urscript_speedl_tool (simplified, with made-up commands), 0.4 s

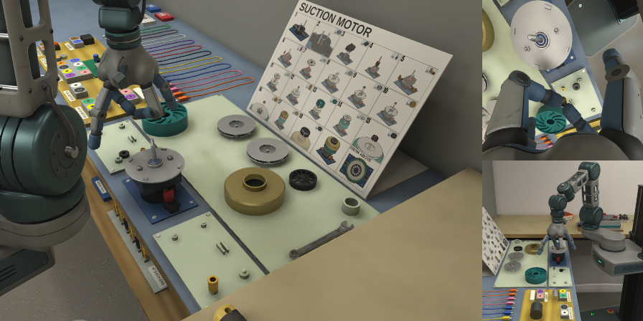R -204 438 746, 0 100 1, -78 0 63, 6, tips 0 -13 127, 100 0 155, 0 13 127, -97 0 156. Base. Camera 1349, 1 58 81, 100 -1 0

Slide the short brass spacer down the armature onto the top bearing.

speedl(in_tool([0.081, -0.191, -0.048, 0.00, 0.00, 0.09]), a=5)
rq_move(255)
set_thumb([0.000, 0.000, 0.000])
set_index([0.000, 0.000, 0.000])
set_middle([0.000, 0.000, 0.000])
set_ring([0.000, 0.000, 0.000])
set_base([0.000, 0.000, 0.000])
